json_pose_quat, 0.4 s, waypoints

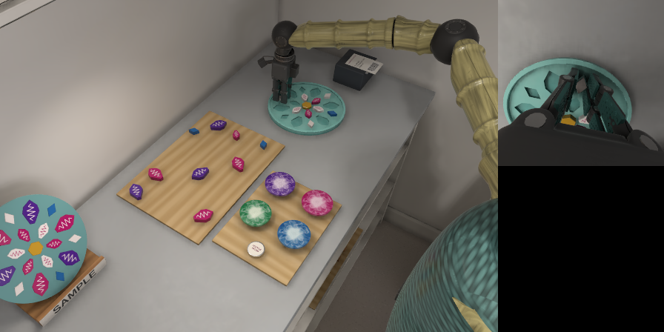R 880 -465 829, -1 1 -100, 28 -96 -1, 19. Base. Camera 142 542 1823, 45 -51 -74, -75 -66 0
{"arm": {"position": [0.880, -0.465, 0.829], "rotation": [0.004, -0.990, -0.140, 0.004], "gripper": 0.019}, "base": [0.000, 0.000, 0.000]}

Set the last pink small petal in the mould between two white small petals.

{"arm": {"position": [0.881, -0.453, 0.869], "rotation": [0.005, -0.991, -0.136, 0.004]}}
